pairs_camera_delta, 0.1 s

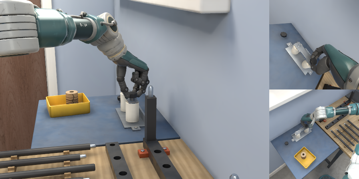R -10 10 1012, 0 96 29, 83 -16 53, 19, tips 9 30 123, 24 62 124, 6 67 125, -10 43 56, -22 42 51. Base. Camera 1197, 0 -96 -29

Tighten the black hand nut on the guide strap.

position x=+0 y=+0 z=+0 rotation rx=+0.0 ry=-0.5 rz=-0.1 grip=-15 thumb thumb_x=+13 thumb_y=+31 thumb_z=-13 index index_x=-3 index_y=-12 index_z=-5 middle middle_x=-1 middle_y=-18 middle_z=-7 ring ring_x=+0 ring_y=+0 ring_z=+0 little little_x=+1 little_y=-1 little_z=+1 | base forward=+0 left=+0 turn_left=+0.0
